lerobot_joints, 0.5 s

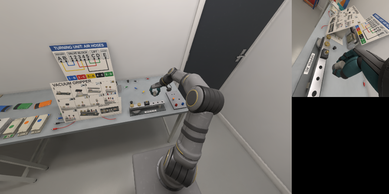R joints 41 30 31 88 24 58 -87, 523 -37 997, 0 -1 -100, 49 87 -1, 20, tips 13 23 104, 18 55 105, 4 56 105. Torso joints 545. Base. Camera 18 141 1518, 68 -15 -72, -21 -98 0
{"j1.pos": 41.4, "j2.pos": 29.8, "j3.pos": 31.3, "j4.pos": 88.0, "j5.pos": 24.1, "j6.pos": 58.3, "j7.pos": -87.3, "grip.pos": 25, "thumb_x.pos": 13.1, "thumb_y.pos": 22.9, "thumb_z.pos": 104.3, "index_x.pos": 17.9, "index_y.pos": 55.1, "index_z.pos": 105.3, "middle_x.pos": 3.5, "middle_y.pos": 55.9, "middle_z.pos": 105.2, "t1.pos": 544.7, "forward.pos": 0.0, "left.pos": 0.0, "turn_left.pos": 0.0}

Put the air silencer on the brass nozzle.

{"j1.pos": 42.7, "j2.pos": 31.6, "j3.pos": 35.5, "j4.pos": 87.0, "j5.pos": 19.9, "j6.pos": 72.2, "j7.pos": -103.7, "grip.pos": 6, "thumb_x.pos": 14.1, "thumb_y.pos": 34.8, "thumb_z.pos": 101.0, "index_x.pos": 16.9, "index_y.pos": 47.3, "index_z.pos": 103.1, "middle_x.pos": 3.8, "middle_y.pos": 51.2, "middle_z.pos": 103.7, "t1.pos": 544.7, "forward.pos": 0.0, "left.pos": 0.0, "turn_left.pos": 0.0}
